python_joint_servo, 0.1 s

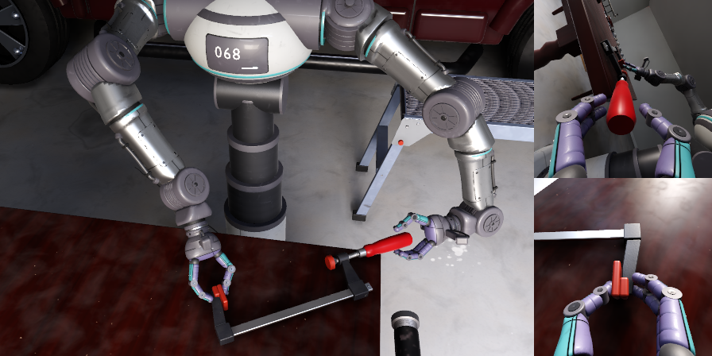R joints 93 2 38 83 19 25 23, 422 25 789, 56 40 -73, 59 -81 0, 15, tips 0 -13 95, 8 15 96, -8 12 96. L joints 53 57 32 52 60 -100 -11, 250 315 783, 52 -85 0, -39 -23 89, 33, tips 0 23 96, 8 -22 97, -8 -22 97. Torso joints 307. Camera 935 203 1438, -77 -14 -62, -18 98 -1
right.servo_j([1.625, 0.029, 0.664, 1.445, 0.339, 0.429, 0.394])
right.gripper.move(0.015)
right.move_thumb(0.000, -0.013, 0.095)
right.move_index(0.008, 0.015, 0.096)
right.move_middle(-0.008, 0.012, 0.096)
left.servo_j([0.918, 0.995, 0.558, 0.916, 1.054, -1.747, -0.198])
left.gripper.move(0.033)
left.move_thumb(0.000, 0.023, 0.096)
left.move_index(0.008, -0.022, 0.097)
left.move_middle(-0.008, -0.022, 0.097)
torso.move(0.307)

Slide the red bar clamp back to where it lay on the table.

right.servo_j([1.624, 0.030, 0.664, 1.442, 0.338, 0.420, 0.393])
right.gripper.move(0.000)
right.move_thumb(0.000, 0.018, 0.070)
right.move_index(0.008, -0.015, 0.078)
right.move_middle(-0.008, -0.014, 0.081)
left.servo_j([0.893, 1.005, 0.615, 0.905, 1.018, -1.736, -0.673])
left.gripper.move(0.034)
left.move_index(0.008, -0.023, 0.097)
